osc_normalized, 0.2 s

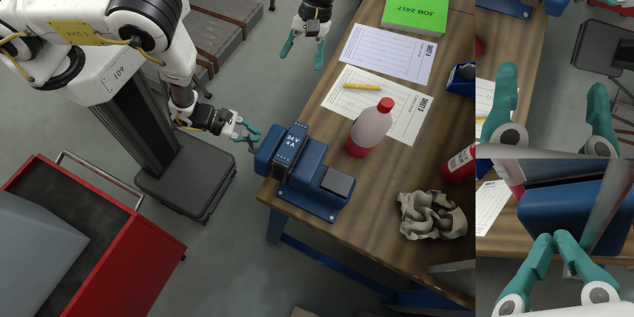R 455 -20 128, 92 25 -31, 26 -96 -1, 0. L 492 140 269, 0 -38 -93, -100 1 0, 72. Camera 631 -352 762, -26 36 -90, 87 49 -6

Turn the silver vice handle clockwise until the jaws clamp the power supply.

[-0.001, -0.015, 0.000, 0.000, 0.000, 0.000, 1.00, 0.000, -0.001, 0.000, 0.000, 0.000, 0.000, -1.00]
